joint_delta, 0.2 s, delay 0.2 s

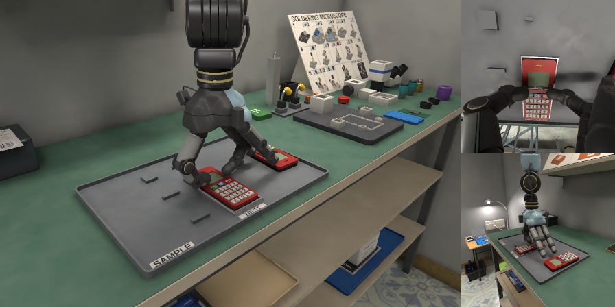R joints 44 74 1 106 15 -1 52, 443 -366 26, 0 0 -100, -36 -93 0, 30, tips 0 -28 158, 30 120 161, 0 25 160, -30 123 158. Torso joints 851. Camera 170 102 345, 41 -80 -44, -89 -46 0

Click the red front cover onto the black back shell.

R500508500493500499500499t500500500i500504496m500500500r500501499
